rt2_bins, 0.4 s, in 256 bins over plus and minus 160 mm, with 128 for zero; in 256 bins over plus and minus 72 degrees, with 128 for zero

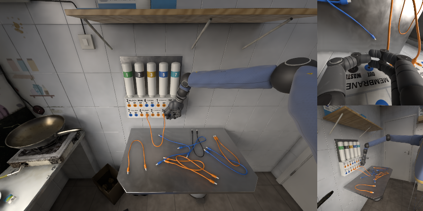R 911 15 206, 8 30 -95, -25 93 27, 0, tips 0 -9 158, 15 5 160, -15 5 160. Base. Head 7 31. Camera 148 7 779, 85 11 -52, 13 -99 0

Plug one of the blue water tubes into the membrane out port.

0 124 127 128 128 128 128 248 128 122 128 128 135 128 128 135 129 128 128 128 128 128
